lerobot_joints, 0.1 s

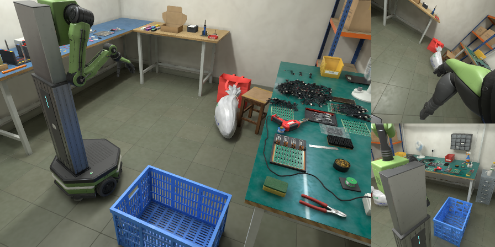R joints -23 2 144 -83 2, 327 -162 908, 0 -1 -100, 100 -1 0, 96, tips 15 -12 123, 21 106 124, 4 106 125, -13 107 122. Torso joints 766. Base. Camera -720 -1561 1594, 66 52 -54, 64 -77 4
{"j1.pos": -23.4, "j2.pos": 1.9, "j3.pos": 143.7, "j4.pos": -83.3, "j5.pos": 1.6, "grip.pos": 100, "thumb_x.pos": 14.9, "thumb_y.pos": -12.0, "thumb_z.pos": 123.1, "index_x.pos": 21.1, "index_y.pos": 105.6, "index_z.pos": 124.2, "middle_x.pos": 4.0, "middle_y.pos": 106.3, "middle_z.pos": 125.3, "ring_x.pos": -12.5, "ring_y.pos": 106.7, "ring_z.pos": 121.6, "t1.pos": 766.4, "forward.pos": 0.0, "left.pos": 0.0, "turn_left.pos": 0.0}

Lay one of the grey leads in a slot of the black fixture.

{"j1.pos": -23.5, "j2.pos": 2.1, "j3.pos": 143.7, "j4.pos": -83.2, "j5.pos": 1.8, "grip.pos": 100, "thumb_x.pos": 14.9, "thumb_y.pos": -12.0, "thumb_z.pos": 123.1, "index_x.pos": 21.1, "index_y.pos": 105.6, "index_z.pos": 124.3, "middle_x.pos": 3.9, "middle_y.pos": 106.3, "middle_z.pos": 125.3, "ring_x.pos": -12.6, "ring_y.pos": 106.7, "ring_z.pos": 121.6, "t1.pos": 766.4, "forward.pos": 58.1, "left.pos": -2.6, "turn_left.pos": -5.3}
